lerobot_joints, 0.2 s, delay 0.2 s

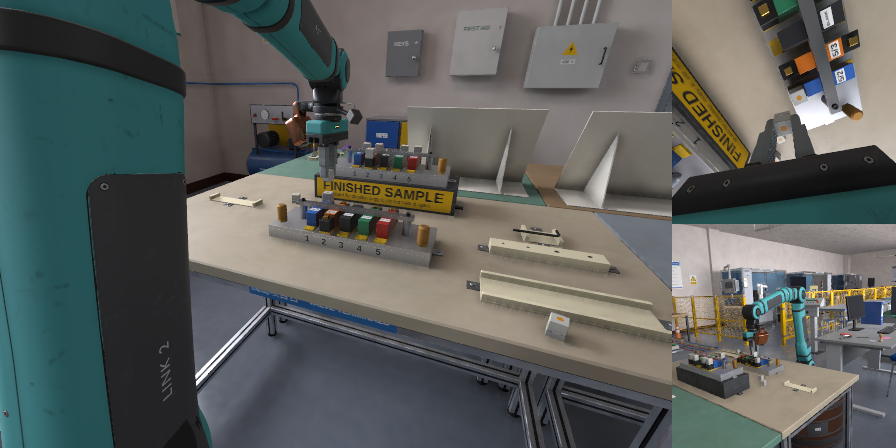R joints -10 6 96 0 78 -70, 707 113 929, 0 1 -100, -98 18 1, 21. Base. Camera 24 -192 1107, 85 35 -39, 38 -92 1
{"j1.pos": -9.8, "j2.pos": 6.1, "j3.pos": 96.0, "j4.pos": 0.4, "j5.pos": 77.9, "j6.pos": -69.8, "grip.pos": 19, "forward.pos": 0.0, "left.pos": 0.0, "turn_left.pos": 0.0}

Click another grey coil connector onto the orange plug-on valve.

{"j1.pos": -5.4, "j2.pos": 2.9, "j3.pos": 102.8, "j4.pos": 0.1, "j5.pos": 74.4, "j6.pos": -84.2, "grip.pos": 0, "forward.pos": -0.1, "left.pos": 0.1, "turn_left.pos": 0.0}
